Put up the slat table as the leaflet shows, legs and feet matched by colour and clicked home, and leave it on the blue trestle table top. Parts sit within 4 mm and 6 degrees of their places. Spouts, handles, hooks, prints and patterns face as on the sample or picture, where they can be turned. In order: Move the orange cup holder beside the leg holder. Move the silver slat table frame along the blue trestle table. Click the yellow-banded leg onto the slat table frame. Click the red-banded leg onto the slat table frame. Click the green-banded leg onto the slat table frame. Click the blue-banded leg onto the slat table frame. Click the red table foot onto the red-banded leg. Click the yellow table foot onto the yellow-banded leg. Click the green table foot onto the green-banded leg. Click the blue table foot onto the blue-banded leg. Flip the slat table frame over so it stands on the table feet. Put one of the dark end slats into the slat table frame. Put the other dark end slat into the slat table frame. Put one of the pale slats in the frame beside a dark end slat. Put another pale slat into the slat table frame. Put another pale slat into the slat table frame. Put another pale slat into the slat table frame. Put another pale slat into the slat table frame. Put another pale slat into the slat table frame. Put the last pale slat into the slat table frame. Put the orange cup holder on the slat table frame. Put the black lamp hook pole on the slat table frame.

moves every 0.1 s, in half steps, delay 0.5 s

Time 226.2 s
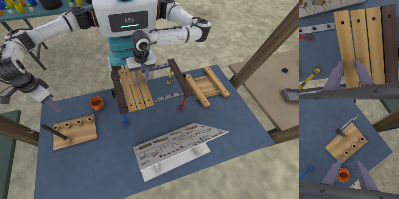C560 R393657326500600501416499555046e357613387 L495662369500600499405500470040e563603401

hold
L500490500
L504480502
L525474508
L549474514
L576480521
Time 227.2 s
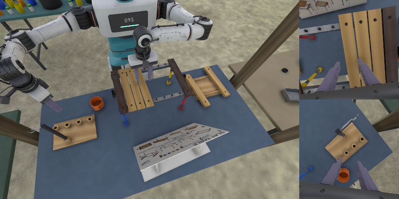C560 R393657326500600501416499555046e357613387 L498657370500600499405500470056e564602402

L605504528e565512576
L607504528e558510579
L607502528
L605502528
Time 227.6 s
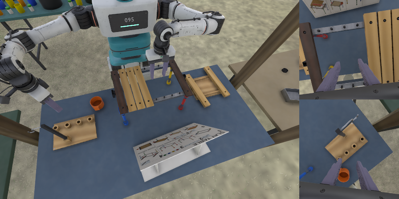C560 R393656326500600501416499555046e357613387 L519655375499600499405499470056e581602413

L605504528
L605504528500498498500
L605508528
L605520526
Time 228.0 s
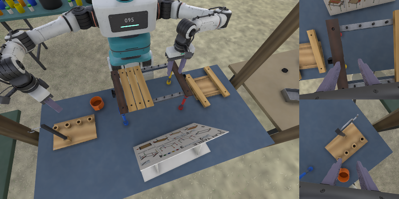C560 R393657326500600501416499555046e357613387 L543656381499600499405499469056e596605430

L599532525502498500500
L584554522
L566576518
L539594510
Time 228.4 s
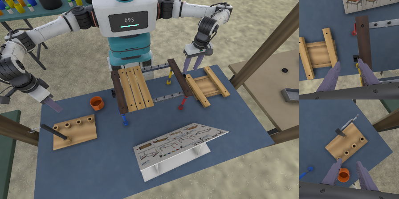C560 R393657326500600501416499555046e357613387 L566657388499600499405499469056e604608448

L514604503e503512516
L502604500
L500594500498498498500
L500574500
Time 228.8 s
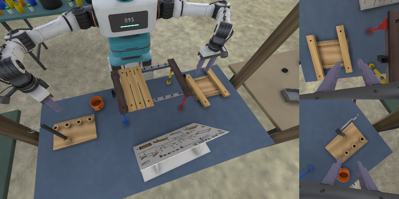C560 R393657326500600501416499555046e357613387 L586666393499600500405499468056e608612463

L498550500
L500524500500500500500
L500506500
hold
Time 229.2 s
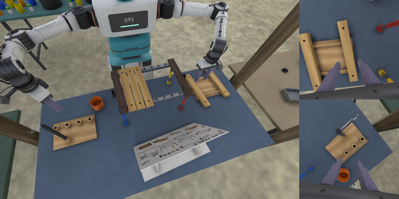C560 R393657326500600501416499555046e357613387 L590688394500600500405500468056e608615467

hold
L500514498500496500500
L500528498500492500500
L500542500
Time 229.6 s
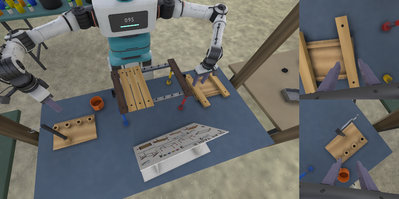C560 R393657326500600501416499555046e357613387 L590698394500600500406500467056e608618466

L500546500
L500538500
L502524500
L500512500
hold
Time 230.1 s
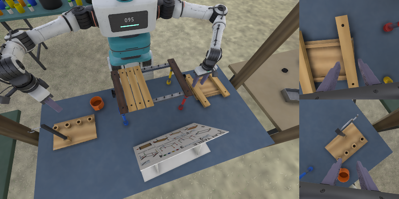C560 R393657326500600501416499555046e357613387 L590701394500600500407500464056e608619465

hold
hold
L500500500500498500477
hold
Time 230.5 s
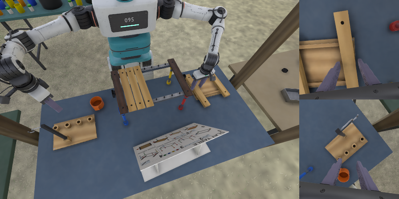C560 R393657326500600501416499555046e357613387 L590709393500600500407500464056e607621464

hold
hold
hold
hold
hold
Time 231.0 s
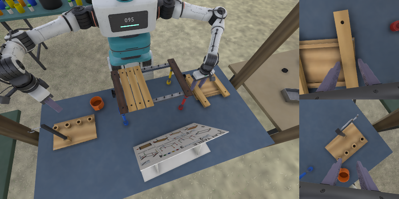C560 R393657326500600501416499555046e357613387 L590709393500600500407500463056e607621464

L500500500500502500493
L500492500
L500482500500500500500
L496462498
L487440495
L479420494
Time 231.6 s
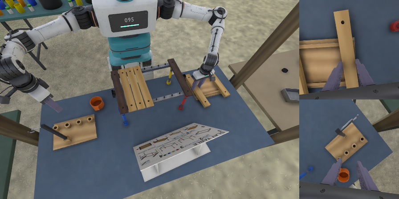C560 R393657326500600501416499555046e357613387 L590709393500600500407500463040e607621464

L471406495500502500500
L469398493e501476490
L467398491500502500500e500474480
L463400489502502500500e495476472
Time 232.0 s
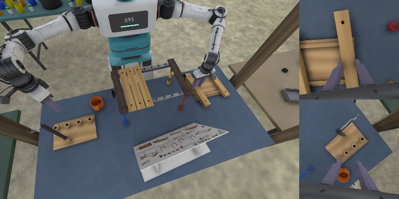C560 R393657326500600501416499555046e357613387 L589705393500600500407500464040e608620465

L457402490502504502500e495478462
L447408487502504502500e492474453
L430420484502504502500e487470441
L416438482500504500500
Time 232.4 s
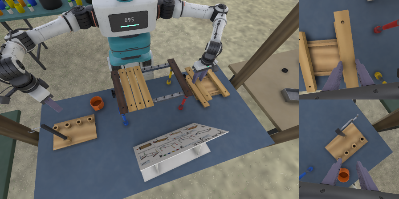C560 R393656326500600501416499555046e357612387 L584685392500600499407500464040e608616464

L406456479
L399472475498504500500
L397484471
L395492470
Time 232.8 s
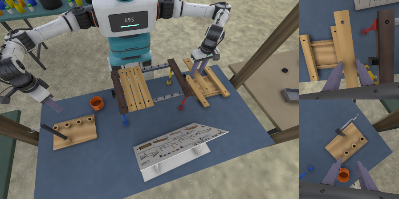C560 R393656326500600501416499555046e357613387 L574664390500600500406500467040e607611456

L395498470
L395504472498502500500e445484425
L395508472e437482427
L397508471
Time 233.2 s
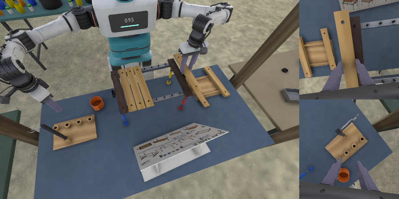C560 R393656326500600501416499555046e357613387 L554653385500600500405500469040e601605440

L403510473500500502500
L420508477
L442506483
L467504491
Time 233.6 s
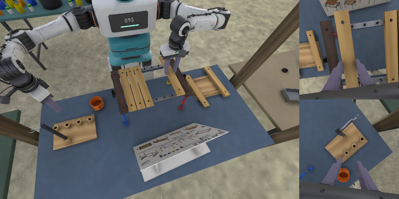C560 R393656326500600501416499555046e357613387 L531653379501600500405501470040e590602422

L486502497500500502500
hold
hold
hold
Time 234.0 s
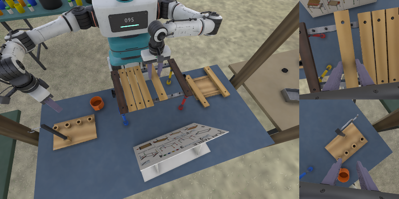C560 R393657326500600501416499555046e357613387 L510654373501600500405501470040e575600408

L500514500
L500530500
L500528500
L502518500
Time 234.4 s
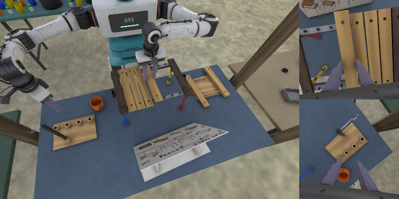C560 R393657326500600501416499555046e357613387 L505655372500600500405500470040e572601406

L500510500
L500508500500500500516
hold
hold
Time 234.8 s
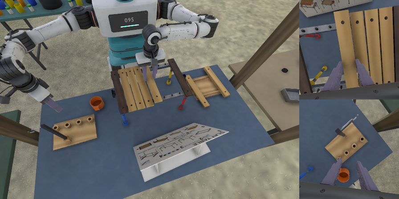C560 R393657326500600501416499555046e357613387 L505658372500600500405500470040e572602406

hold
hold
hold
L500490500
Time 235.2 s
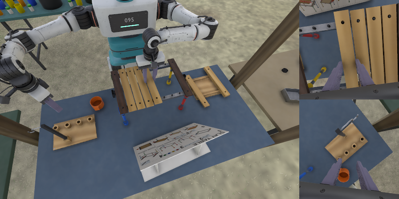C560 R393657326500600501416499555046e357613387 L505661372500600500405500470040e572604406

L504480502
L527478510
L556482521
L583484530e565492554
L595482533
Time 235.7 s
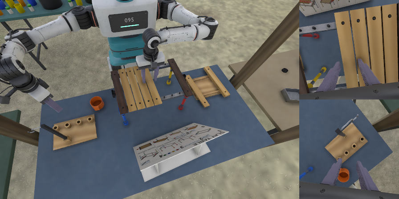C560 R393657326500600501416499555046e357613387 L505661372500600500405500470056e572604406

L602482535500498500500
L602486537
L604492537
L604496537
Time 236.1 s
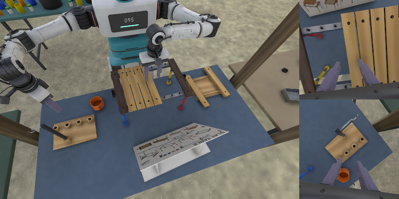C560 R393657326500600501416499555046e357613387 L511657374500600500405500470056e577603409

L602504537
L602512537
L600520537
L598530537e525514592
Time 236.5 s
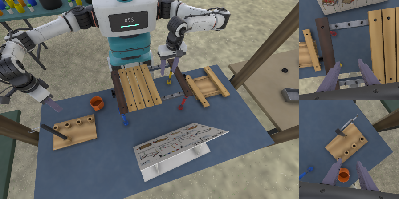C560 R393657326500600501416499555046e357613387 L533654382499600499405499469056e593603426

L594540536
L591546534
L589552532
L589556530
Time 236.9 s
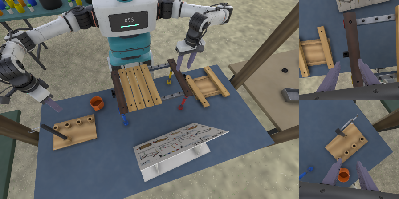C560 R393657326500600501416499555046e357613387 L556654390499600499405499469056e604607446

L589558528500498498500
L589560528
L587560528
L587558528
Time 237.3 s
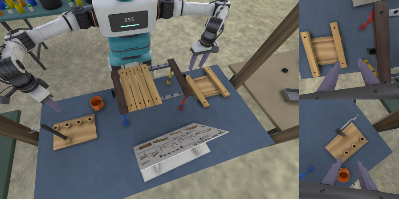C560 R393657326500600501416499555046e357613387 L577663398499600499405499469056e608611465

L587558526500498498500
L587558526
L583554527500498498500
L577550525
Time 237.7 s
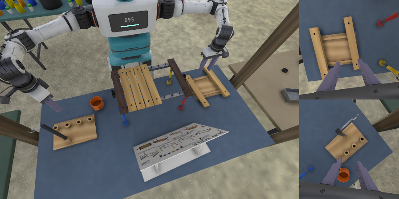C560 R393657326500600501416499555046e357613387 L597675404499600499405499469056e608614479

L560538519
L541526510
L518512504
L504502502500498500500
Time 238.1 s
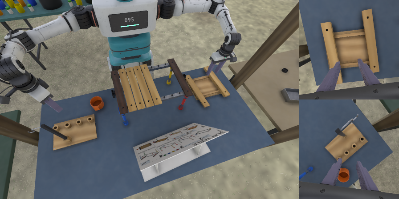C560 R393657326500600501416499555046e357613387 L616688410499600500405499468056e607614484

L500500500
hold
L500502500
L502514500
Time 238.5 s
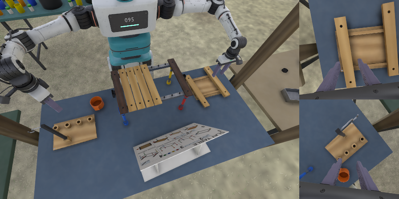C560 R393657326500600501416499555046e357613387 L629697414500600500405500467056e607615485

L504528500
L504540500
L502546500
L500538500
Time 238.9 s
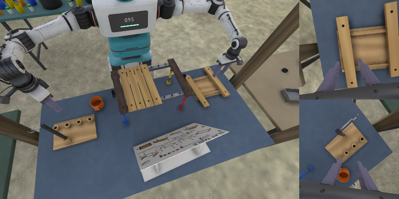C560 R393657326500600501416499555046e357613387 L630698414500600499406500467056e607615484

L500524500
L500512500
hold
hold
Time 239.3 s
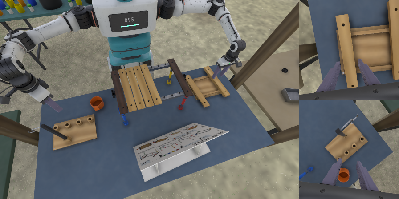C560 R393657326500600501416499555046e357613387 L631703414500600500406500467056e607616483

hold
L502498500500500500477
hold
hold
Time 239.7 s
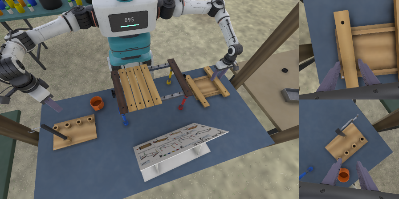C560 R393657326500600501416499555046e357613387 L631709414500600500406500467056e607617481

hold
hold
hold
L500494500
L500482500
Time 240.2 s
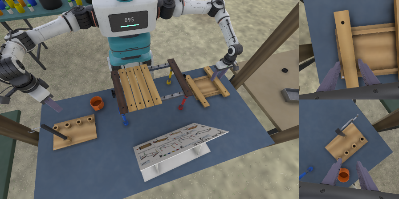C560 R393657326500600501416499555046e357613387 L631709414500600500406500467056e607617481

L487470495
L463462489500502498500
L442452483
L430442476500502500500
L421438475500502502500
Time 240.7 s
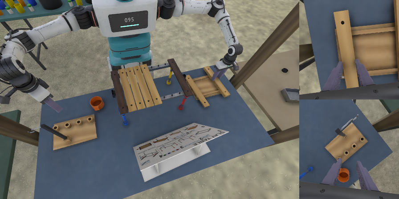C560 R393657326500600501416499555046e357613387 L631709414500600500406500467040e607617482

L421436475500504502500
L421436473
L421436471
L421438471
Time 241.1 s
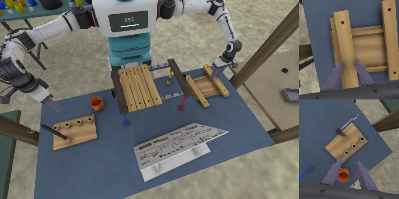C560 R393657326500600501416499555046e357613387 L624700412501600499405501468040e607615484

L421438471
L419440473
L417440473
L419442471
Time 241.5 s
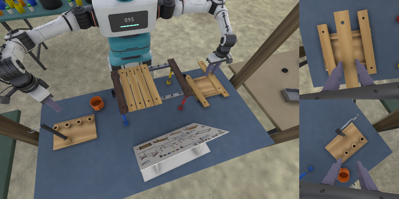C560 R393657326500600501416499555046e357613387 L607686407501600499405500469040e607615482

L417444472
L415446472
Re500500498 L413450472e485452429
L411458468
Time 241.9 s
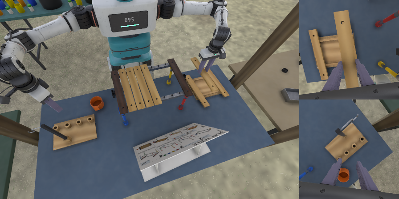C560 R393657326500600501416499555046e357613387 L589673400501600499405500469040e608615473

L408468464
L404484463
L404492463
L402498465498502502500e454484420
